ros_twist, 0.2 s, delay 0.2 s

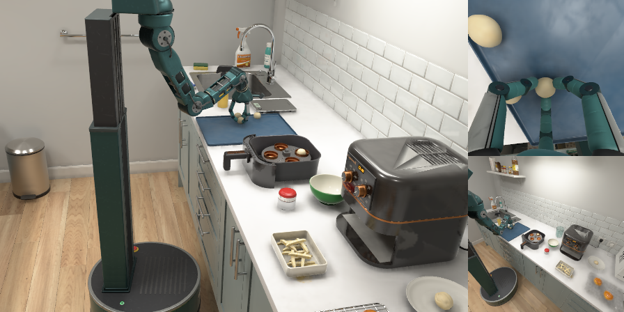R 443 308 29, 0 0 -100, -52 -85 0, 28, tips 0 -23 152, 18 11 151, -20 11 152. Base. Camera 255 -1823 878, 7 90 -44, 100 -5 5

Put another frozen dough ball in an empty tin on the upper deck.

twist: {linear: {x: 0.016, y: -0.048, z: 0.156}, angular: {x: 0.00, y: 0.00, z: 0.00}}
gripper: {position: 0.013}
thumb: {thumb_x: 0.000, thumb_y: 0.000, thumb_z: 0.000}
index: {index_x: 0.000, index_y: 0.000, index_z: 0.000}
middle: {middle_x: 0.004, middle_y: -0.002, middle_z: -0.005}
cmd_vel: {linear: {x: 0.000, y: 0.000}, angular: {z: 0.00}}
